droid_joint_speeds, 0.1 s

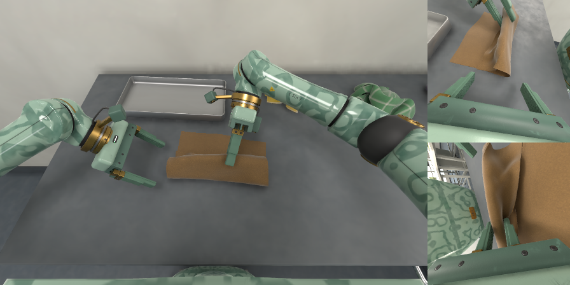R joints 72 18 -70 78 162 -134 32, 389 -39 915, -74 25 -63, 64 -3 -76, 24. L joints 38 57 -41 122 116 -78 -26, 388 145 901, -3 -71 -71, -100 5 0, 100. Torso joints 292. Base. Head 0 55. Camera 157 0 1317, 57 0 -82, 0 -100 0

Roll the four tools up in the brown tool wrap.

[0.05, 0.07, -0.01, 0.13, 0.06, 0.04, 0.06, 0.82, 0.00, 0.00, 0.00, 0.00, 0.00, 0.00, 0.00, 0.09, 0.000, 0.000, 0.000, 0.00, 0.00, 0.00]
